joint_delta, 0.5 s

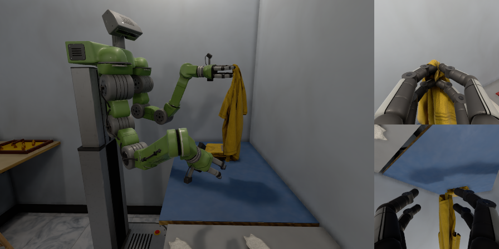R joints 47 -2 43 81 165 163 -54, 473 -338 220, 44 63 -64, -82 57 0, 70, tips 18 -43 146, 18 43 146, -18 43 146, -18 -43 146. L joints -24 -5 75 85 157 77 -120, 604 -30 592, 92 -39 -1, -38 -91 -16, 0, tips 20 11 146, 18 -4 146, -18 -8 148, -18 6 147. Torso joints 722. Base. Camera 408 -1009 563, -3 97 -24, 100 3 -1

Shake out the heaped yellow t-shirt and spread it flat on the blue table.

R500499501500499501499501t500500500i500500500m500500500r500500500 L524623501332526567310500t498457466i500552441m500556438r500446439 B500500500
